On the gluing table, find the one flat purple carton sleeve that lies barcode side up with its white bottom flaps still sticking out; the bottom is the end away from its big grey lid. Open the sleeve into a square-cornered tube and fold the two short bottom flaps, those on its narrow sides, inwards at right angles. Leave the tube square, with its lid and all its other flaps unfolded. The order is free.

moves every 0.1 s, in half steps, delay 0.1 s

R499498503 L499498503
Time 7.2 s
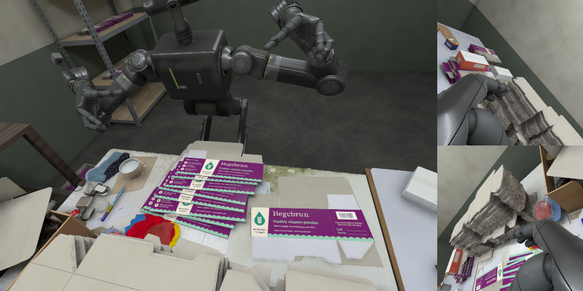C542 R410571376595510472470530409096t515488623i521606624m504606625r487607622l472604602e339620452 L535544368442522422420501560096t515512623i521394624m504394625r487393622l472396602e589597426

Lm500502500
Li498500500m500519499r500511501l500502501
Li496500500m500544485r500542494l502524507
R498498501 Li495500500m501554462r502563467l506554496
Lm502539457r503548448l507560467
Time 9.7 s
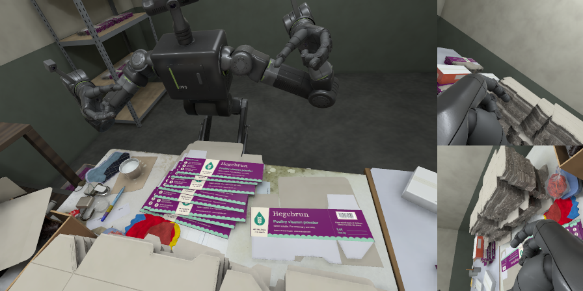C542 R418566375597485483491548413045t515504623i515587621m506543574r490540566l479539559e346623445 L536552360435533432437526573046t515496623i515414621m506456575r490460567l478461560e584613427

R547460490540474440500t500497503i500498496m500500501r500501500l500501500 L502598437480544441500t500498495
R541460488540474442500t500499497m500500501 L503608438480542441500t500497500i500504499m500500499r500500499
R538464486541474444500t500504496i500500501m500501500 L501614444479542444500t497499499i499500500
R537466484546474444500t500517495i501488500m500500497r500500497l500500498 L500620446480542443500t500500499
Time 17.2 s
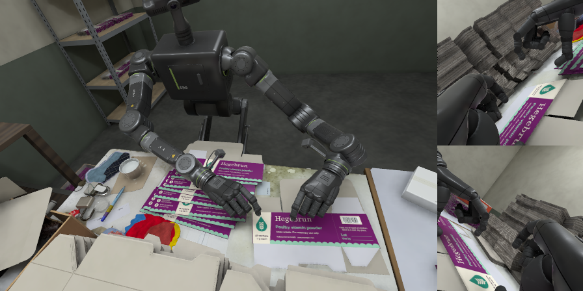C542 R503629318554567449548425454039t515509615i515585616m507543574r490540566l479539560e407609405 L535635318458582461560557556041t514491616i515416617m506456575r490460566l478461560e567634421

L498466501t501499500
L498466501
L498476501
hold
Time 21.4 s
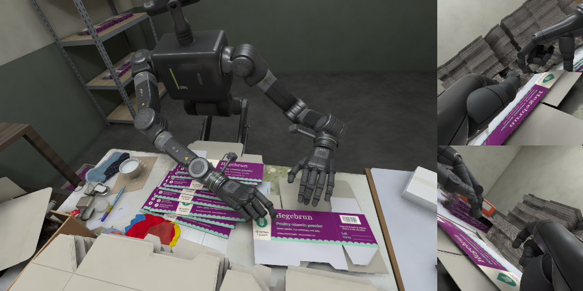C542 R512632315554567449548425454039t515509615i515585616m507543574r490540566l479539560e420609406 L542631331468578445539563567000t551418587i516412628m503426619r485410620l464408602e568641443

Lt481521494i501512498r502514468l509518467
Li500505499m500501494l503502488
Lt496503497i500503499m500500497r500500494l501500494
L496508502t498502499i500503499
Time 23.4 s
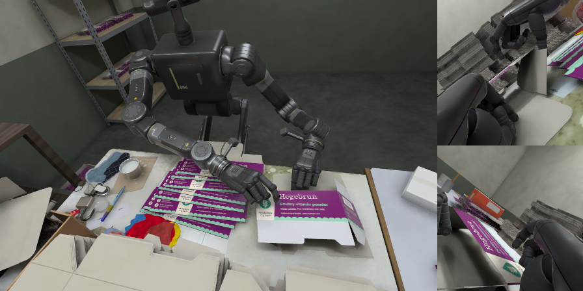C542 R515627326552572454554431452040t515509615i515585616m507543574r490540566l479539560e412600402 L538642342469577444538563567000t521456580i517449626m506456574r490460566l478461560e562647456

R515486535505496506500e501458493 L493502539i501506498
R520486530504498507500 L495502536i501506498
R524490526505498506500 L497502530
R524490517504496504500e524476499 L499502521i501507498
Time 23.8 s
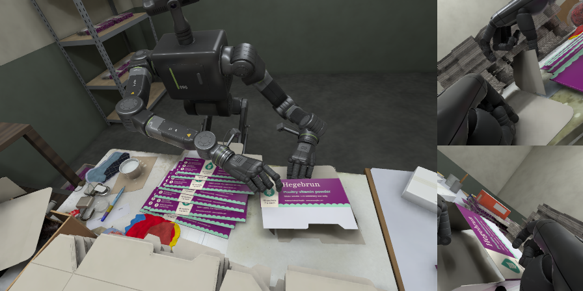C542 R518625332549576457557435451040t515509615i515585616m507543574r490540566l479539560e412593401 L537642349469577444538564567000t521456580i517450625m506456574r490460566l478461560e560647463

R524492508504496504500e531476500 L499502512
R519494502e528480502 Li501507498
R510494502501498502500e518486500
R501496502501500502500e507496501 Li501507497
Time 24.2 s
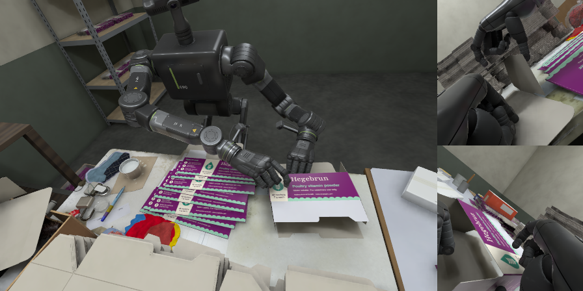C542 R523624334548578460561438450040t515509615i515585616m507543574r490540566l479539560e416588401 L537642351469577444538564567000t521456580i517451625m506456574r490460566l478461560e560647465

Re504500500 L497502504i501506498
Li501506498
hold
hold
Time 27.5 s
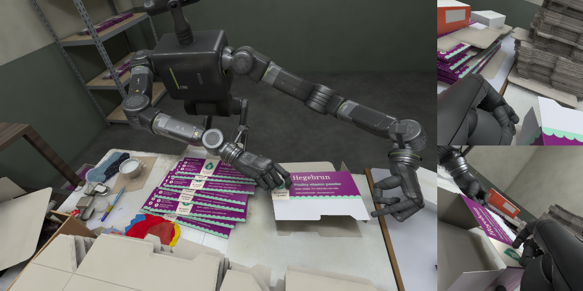C542 R524626334547579461561439450039t515509615i515585616m506543574r490540566l479539560e417592401 L579629312425560472471507595000t521456580i517452625m506456574r490460566l478461560e581615421

hold
L487498504500506500500
Rm501499501 L473500504501512502500
L468500503500522504500
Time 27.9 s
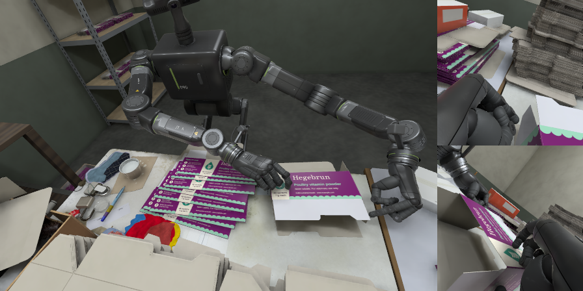C542 R524626334547579461561439450039t515509615i515585616m506543574r490540566l479539560e417592401 L577630312424560474473507596000t521456580i517452625m506456574r490460566l478461560e581615421

L471500501498530505500
L475500504498534505500
L477500507498534505500
L482498513500530504500i500501500
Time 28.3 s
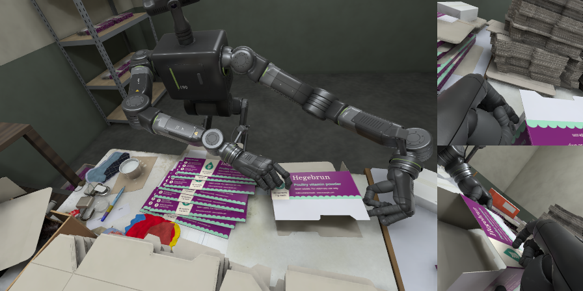C542 R524626334547579461561439450039t515509615i515585616m506543574r490540566l479539560e417592401 L571630313418557490493507600000t521456580i517452625m506456574r490460566l478461560e577614413

L486496516500524504500i500501500
Rm500500501 L490498516499514503500i500501500
L493498512501508502500
hold
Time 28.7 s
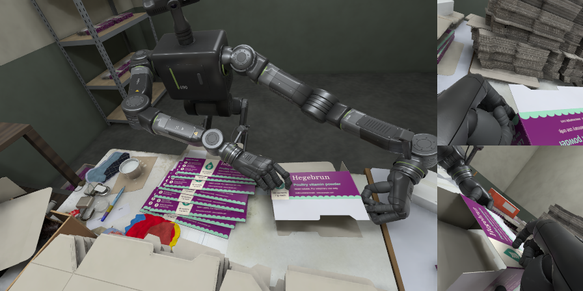C542 R524627334547579461561439450039t515509615i515585616m506543574r490540566l479539560e417592401 L569630316416554502507508599000t521456580i517453624m506456574r490460566l478461560e573611405

L496496504500500500500i500499500
hold
hold
Lt501500500
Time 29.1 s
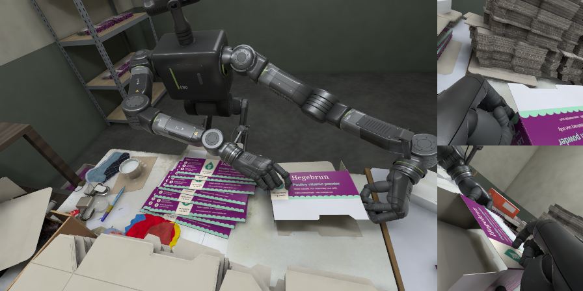C542 R524627334547579461561439450039t515509615i515585616m506543574r490540566l479539560e417592401 L569630316416554503508507599000t521456580i518454624m506456574r490460566l478461560e573611405

Rm499500502 L500496500499496498500
L507494496499490498500
L520488495500482496500i500498501
L533482495502472495500e526500539
L536474500498468492500
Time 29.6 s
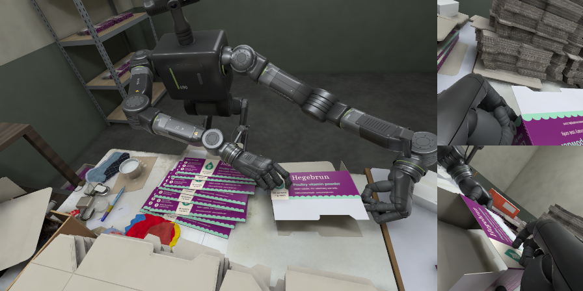C542 R524627334547579461561439450039t515509615i515585616m506543574r490540566l479539560e417592401 L571630315417555497502507600000t521456580i518454624m506456574r490460566l478461560e575611408

L530468507492474488500
R499498503m501500501 L516460514482486482500
R496490502 L506454521476496478500
R490484503t501496506i500505508 L497450526473504473500
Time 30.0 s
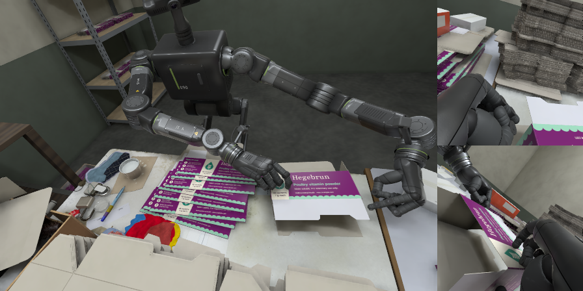C542 R524626334547579461561439450040t515509615i515585616m506544574r490540566l479539560e417592401 L577624315424561480485513598000t521456580i518452625m506456574r490460566l478461560e581611419

R482482504501500497500t495490509i500511509e484498499 L495450529473506473500
R473484504504502496500t499485507i501511506e475504499 L480456532471508472500
R463486503512504492500t501486502i501513500m500500499e468502498 L464472536471508474500
R460488500519506488500t504490499i501510499e468496498 L447484537473508473500
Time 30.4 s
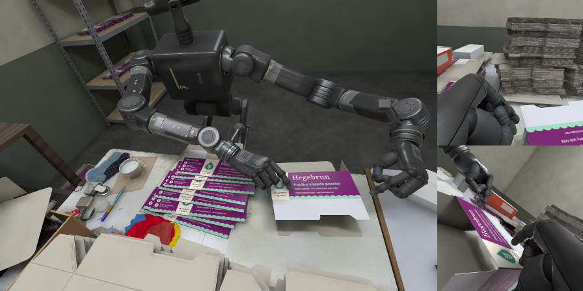C542 R521624335548579462560439449056t512498624i515596625m507543575r490540566l479539560e413591401 L577615320435570470493534594000t521456580i518452625m506456574r490460566l478461560e584613428

R462494499526508485500t501494499i500506499e472492498 L435492541473508473500
R465498497531510482500t500497499e477492498 L428494545471508474500
R467500496533510481500e477496498 L427496545471508474500
R467500496533510481500e478504500 L429500542474506475500
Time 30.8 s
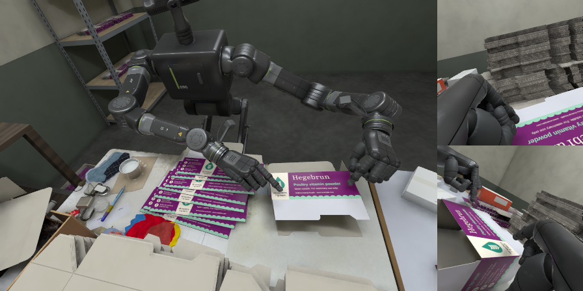C542 R514623334554579472551443436072t515488623i515606624m507543574r490540566l479539560e406591400 L565614327448574458506552585000t521456580i518452625m506456574r490460566l478461560e582622437

R465500497531510482500e477506503 L434508537479506479500
R468502498531510482500 L448514530487504487500
R471504496531510482500 L463518520493504495500
R480506496533510481500e492510502 L480520510
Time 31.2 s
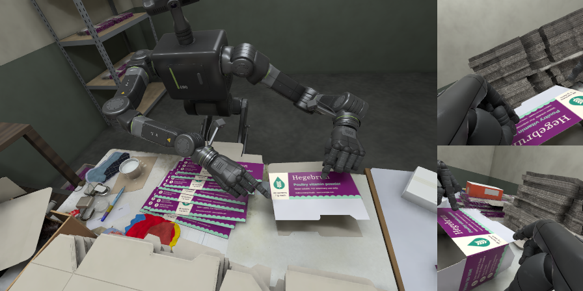C542 R507623334563577486539454420072t515488623i515606624m507543574r490540566l479539560e400592401 L553615334457574449517562576000t521456580i518452625m506456574r490460566l478461560e578630445

R488508495533510481500e501518502 L491518504
R496512496533510481500e507518501 L497514504500500500500
R497512495531510482500e512512501 L499510503
R500512496531510482500e513514503 L499506503
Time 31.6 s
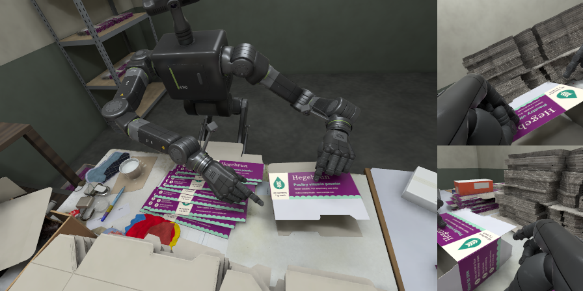C542 R505625333572569498528469409072t515488623i515606624m507543574r490540566l479539560e399594401 L550619335457574448518563575000t521456580i518452625m506456574r490460566l478461560e576633447

R499512494531510482500e514516502
R502516495531510482500 Li499500500
R506516495530510483500
R512516496524508486500 Li500501500
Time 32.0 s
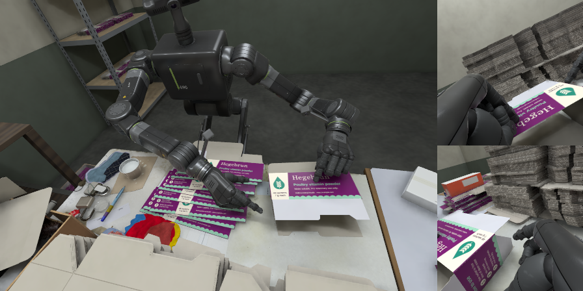C542 R506628332580559508518488402072t515488623i515606624m507543574r490540566l479539560e401598401 L550620335457574448518563575000t521456580i517451625m506456574r490460566l478461560e576633447

R513514500516506492500
R511508499509504496500
R505502502 Li500502499
hold
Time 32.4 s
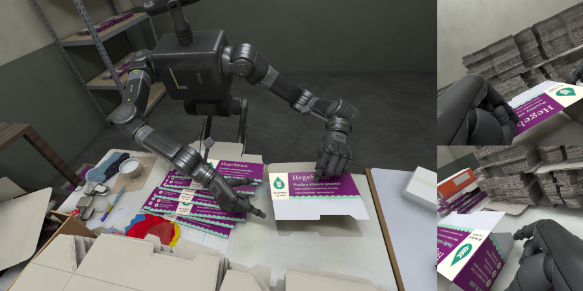C542 R508631331585552511513500401072t515488623i515606624m507543574r490540566l479539560e405601402 L550620335457574448518563575000t521456580i517451625m506456574r490460566l478461560e576633447

Li500503499
Li500504499
Li500503499
Li500502499
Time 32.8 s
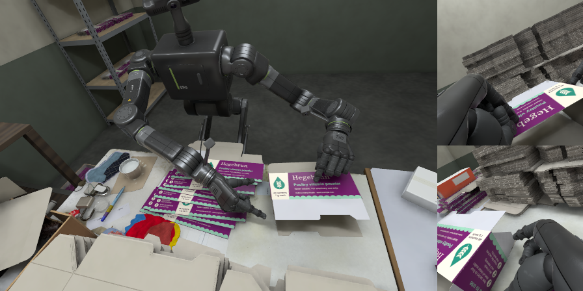C542 R509631331585552511513500401072t515488623i515606624m507543574r490540566l479539560e406601402 L550620335457574448518563575000t521456580i517452625m506456574r490460566l478461560e576633447

hold
R501496502 Li499500500
R512494501499498498500 L503502501i500501500
R522494500499496498500 L507502501i499500500
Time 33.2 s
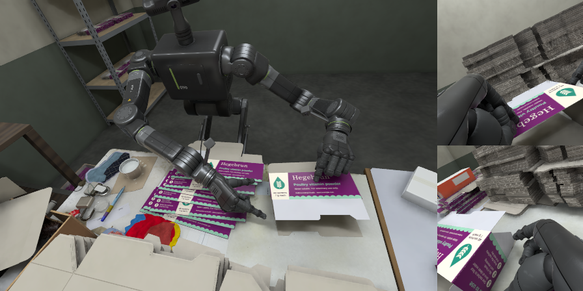C542 R509631331585552511513500401072t515488623i515606624m507543574r490540566l479539560e406601402 L550620335457574448518563575000t521456580i517452624m506456574r490460566l478461560e576633447

R530496498501494497500 L510500502i500501500
R535496498503492496500e555508508 L509500500
R532496502502490495500e553506507
R526496507499490494500e542506508 L503502501i500502499
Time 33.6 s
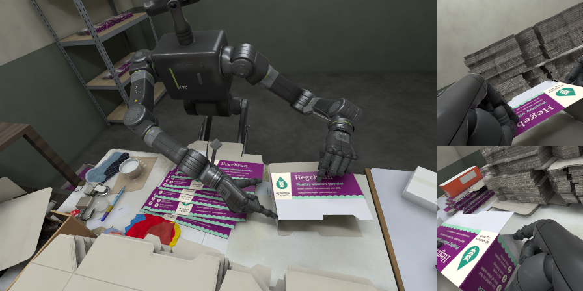C542 R515630330585550516518501402072t515488623i515606624m507543574r490540566l479539560e414603403 L552620335457574448518563575000t521456580i517452625m506456574r490460566l478461560e576633447

R520498513500492496500e528506506
R514496515500494496500e515500504 Li500503499
R510498515e504496500 Li500502499
R504498513e496494497 Li500503499
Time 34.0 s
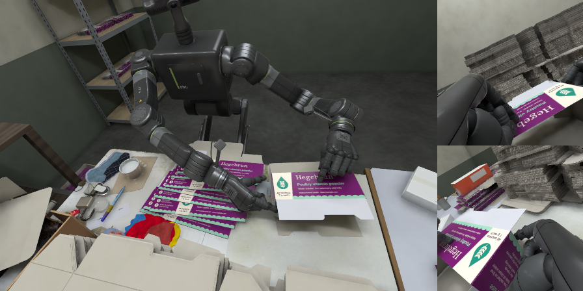C542 R519630333586547521523500403072t515488623i515606624m507543574r490540566l479539560e419604404 L552620335457574448518563575000t521456580i517452625m506456574r490460566l478461560e576633447

R504498512 Li500502499
R503498510 Li500501500
hold
R501496506i500498501 Li500502499
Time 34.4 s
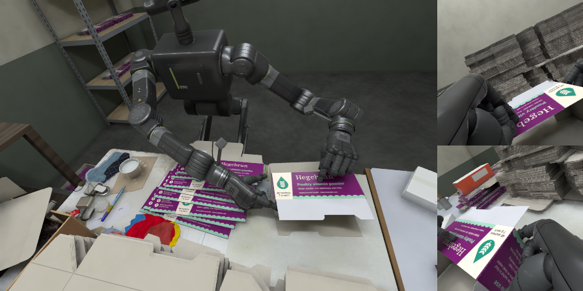C542 R520630334586547520523500403073t515488623i515607623m507543574r490540566l479539560e418603404 L552620335457574448518563575000t521456580i517451625m506456574r490460566l478461560e576633447

Li500503499
Ri500497501
Ri501497501 L496502502i500504499
R498498501i501497501 Li500502499
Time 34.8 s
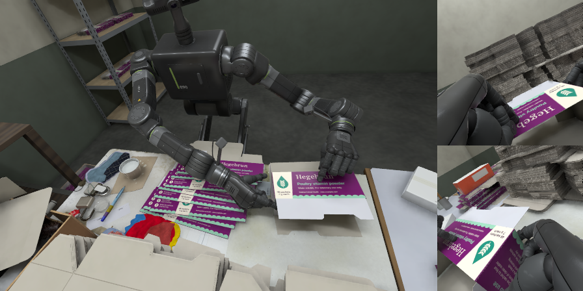C542 R520630334586547521523500403072t515488623i515605624m507543574r490540566l479539560e418603404 L553620335457574448518563575000t521456580i517453624m506456574r490460566l478461560e576633447

R491498496
R478492491i500502499 L498498501
R456482488 L498492501i500503499
R437468494i500505498 L497484504
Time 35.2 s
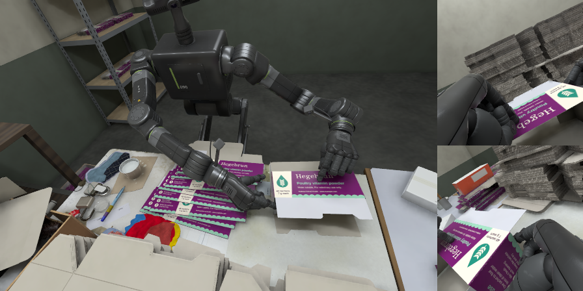C542 R518630333586547521524500403069t515488623i516601625m507543574r490540566l479539560e417604404 L552620335457574448518563575000t521456580i517453624m506456574r490460566l478461560e576633447

R424456504 L497474508
R420446515 L495476522i499498501
R419438522e404456496 L491488540
R429440524 L486502554i500498501
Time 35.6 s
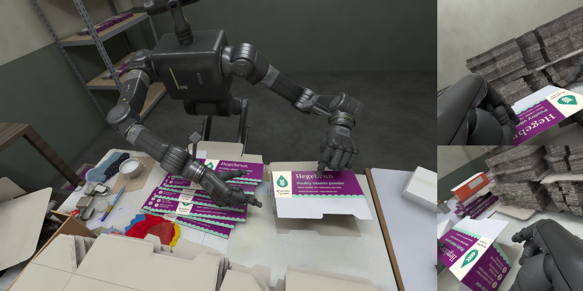C542 R503621334586547520523500403069t515488623i516601625m507543574r490540566l479539560e401600402 L552616337457574448518563575000t521456580i517454624m506456574r490460566l478461560e577632448

R445452520 L486510552
R467470514 L490516538
R486484507 L495524522
R495494503 L498522510
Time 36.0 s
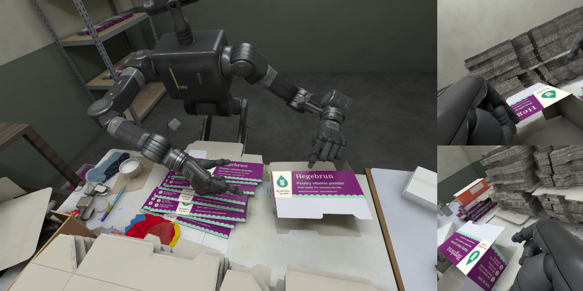C542 R493613337586547520523500403069t515488623i516601625m507543574r490540566l479539560e387592403 L550619346457574448518563575000t521456580i518453624m506456574r490460566l478461560e574636456

L498512501
L498500492
L496496484
L497496477
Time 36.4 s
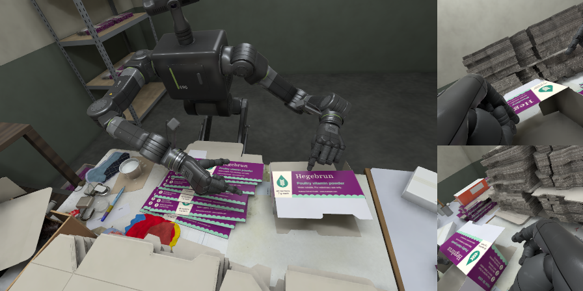C542 R493613337586547521523500403069t515488623i516601625m507543574r490540566l479539560e386592403 L550621345457574448518563575000t521456580i518453624m506456574r490460566l478461560e572637457

L497496470
L497496466
L496498464
L496498464
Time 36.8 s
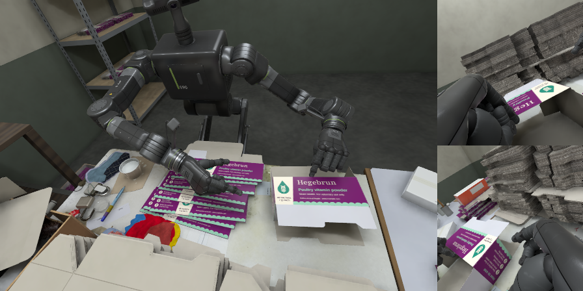C542 R493613337586547521523500403069t515488623i516601625m507543574r490540566l479539560e386592403 L549621339457574448518563576000t521456580i518453624m506456574r490460566l478461560e574636451

L497496466
L496496469
L496496473
L497496481
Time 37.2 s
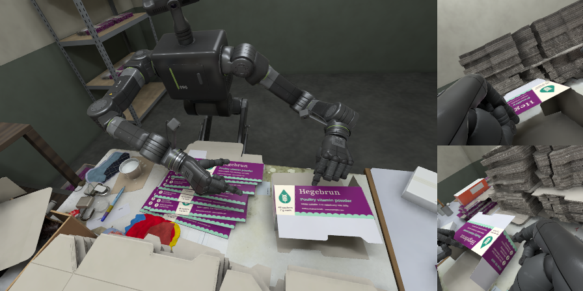C542 R493613337586547521523500403069t515488623i516601625m507543574r490540566l479539560e386592403 L548621332457574448518563576000t521456580i518453624m506456574r490460566l478461560e575634445

hold
hold
hold
L504492518
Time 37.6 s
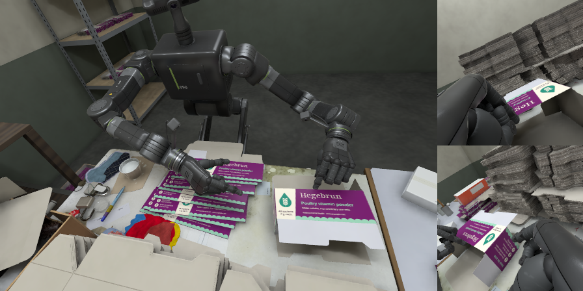C542 R493613337586547521523500403069t515488623i516601625m507543574r490540566l479539560e386592403 L548621330457574448518563576000t521456580i518453624m506456574r490460566l478461560e575633443

L514484533
L528468542
L540450545
L550432542
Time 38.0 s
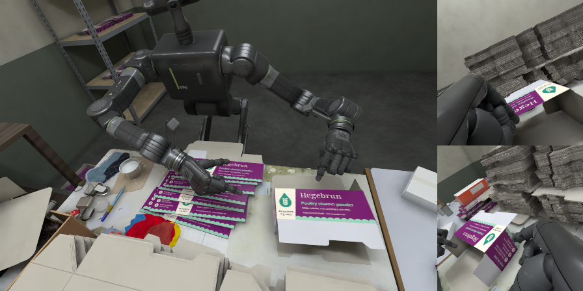C542 R493613337586547521523500403069t515488623i516601625m507543574r490540566l479539560e386592403 L553617336457574448518563575000t521456580i518453624m506456574r490460566l478461560e576633446

L552424537
L546432531
L537446524
L521468514
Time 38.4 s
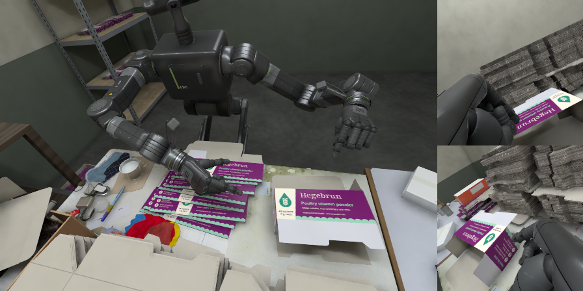C542 R493613337586547521523500403069t515488623i516601625m507543574r490540566l479539560e386592403 L563604343457574448518563575000t521456580i518453624m506456574r490460566l478461560e579629448

hold
L499496503
hold
hold
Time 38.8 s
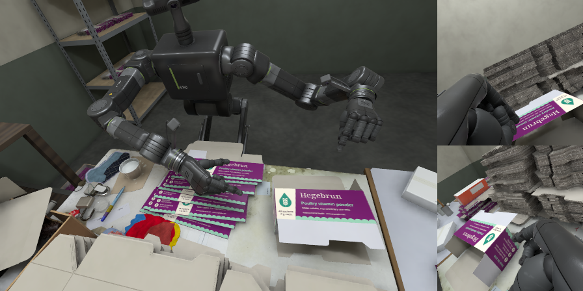C542 R493613337586547521523500403069t515488623i516601625m507543574r490540566l479539560e386592403 L565601344457574448518563576000t521456580i518453624m506456574r490460566l478461560e580627447

hold
hold
hold
hold
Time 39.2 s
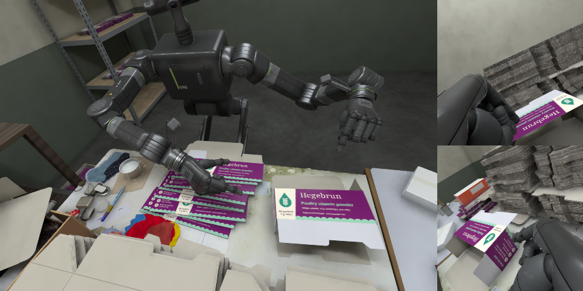C542 R493613337586547521523500403069t515488623i516601625m507543574r490540566l479539560e386592403 L565601344457574448518563576000t521456580i518453624m506456574r490460566l478461560e580627447

hold
hold
hold
hold
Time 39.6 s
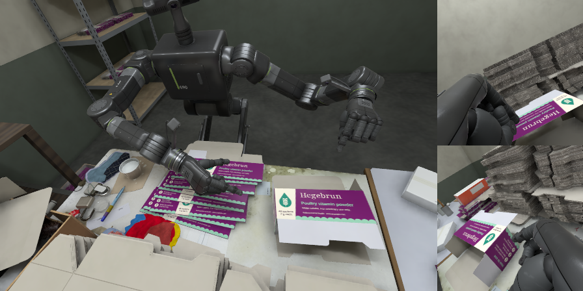C542 R493613337586547521523500403069t515488623i516601625m507543574r490540566l479539560e386592403 L565601344457574448518563576000t521456580i518453624m506456574r490460566l478461560e580627447

done
